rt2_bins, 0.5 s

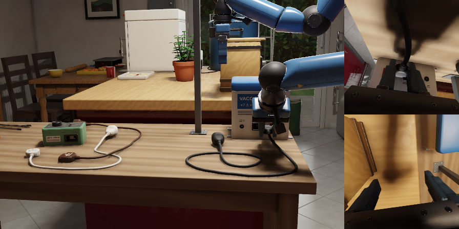R 555 -346 225, 0 0 -100, 0 100 0, 94. L 430 -46 42, -3 -64 -77, 100 -5 0, 26. Camera 572 1018 332, 12 -97 -22, -99 -12 -3

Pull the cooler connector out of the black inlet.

0 128 128 128 128 128 128 0 110 124 127 128 128 128 255
